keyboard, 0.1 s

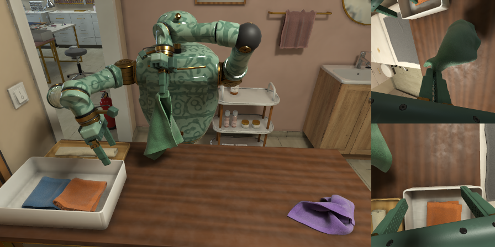R -252 485 634, 31 95 -1, 11 -5 -99, 100. L -79 342 805, -2 85 -52, 43 48 77, 4. Base. Camera 686, 0 51 86, 100 0 0

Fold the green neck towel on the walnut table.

L> d6 f9 s3 q1 x3
